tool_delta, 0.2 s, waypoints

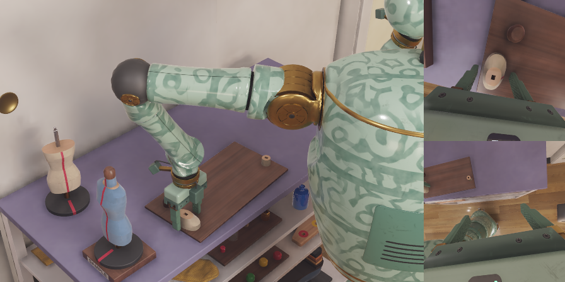R 419 850 1402, -30 92 24, 62 0 78, 110. L -61 1148 1196, 0 100 0, 62 0 78, 69. Base. Camera 1173, 0 60 80, 100 0 0

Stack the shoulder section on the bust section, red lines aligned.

R500500500500500500500 L500500500499501500460 B500500500
